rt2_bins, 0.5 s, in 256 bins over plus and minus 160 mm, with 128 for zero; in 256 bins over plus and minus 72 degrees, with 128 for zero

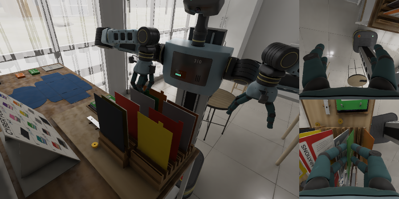R 362 -120 238, 14 -2 -99, -97 18 -14, 7, tips 19 -12 131, 19 12 131, -19 12 131, -19 -12 131. L 273 299 233, 0 0 -100, 0 -100 0, 112, tips 19 66 131, 19 -66 131, -19 -66 131, -19 66 131. Base. Camera 854 209 576, -72 -42 -55, -53 85 5

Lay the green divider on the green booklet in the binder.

0 128 127 127 128 128 128 239 128 128 128 128 128 128 128 128 128 128 128 128 128 128 128 128 128 128 0 128 128 128 128 128 128 128 128 128 128 128 128 128 128 128
